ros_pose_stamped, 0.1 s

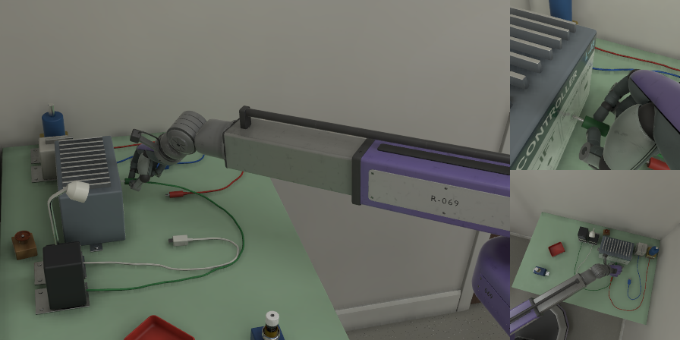R 638 -619 45, 49 4 -87, -9 -99 -9, 0, tips 17 36 105, 19 58 103, 7 33 70, -8 29 64, -17 31 57. Base. Camera 831 655 961, -29 -77 -56, -95 32 5
pose: {position: {x: 0.6384, y: -0.6195, z: 0.0448}, orientation: {x: -0.966, y: 0.053, z: -0.250, w: 0.035}}
gripper: {position: 0.0000}
thumb: {thumb_x: 0.0174, thumb_y: 0.0357, thumb_z: 0.1047}
index: {index_x: 0.0191, index_y: 0.0576, index_z: 0.1028}
middle: {middle_x: 0.0070, middle_y: 0.0326, middle_z: 0.0698}
ring: {ring_x: -0.0076, ring_y: 0.0288, ring_z: 0.0642}
little: {little_x: -0.0167, little_y: 0.0308, little_z: 0.0566}
base: {forward: 0.0000, left: 0.0000, turn_left: 0.000}

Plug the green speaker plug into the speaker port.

pose: {position: {x: 0.6332, y: -0.6203, z: 0.0423}, orientation: {x: -0.966, y: 0.053, z: -0.249, w: 0.035}}
thumb: {thumb_x: 0.0184, thumb_y: 0.0407, thumb_z: 0.1012}
index: {index_x: 0.0197, index_y: 0.0537, index_z: 0.1014}
middle: {middle_x: 0.0069, middle_y: 0.0327, middle_z: 0.0704}
ring: {ring_x: -0.0086, ring_y: 0.0295, ring_z: 0.0629}
little: {little_x: -0.0166, little_y: 0.0309, little_z: 0.0576}
base: {forward: -0.0001, left: 0.0000, turn_left: -0.001}
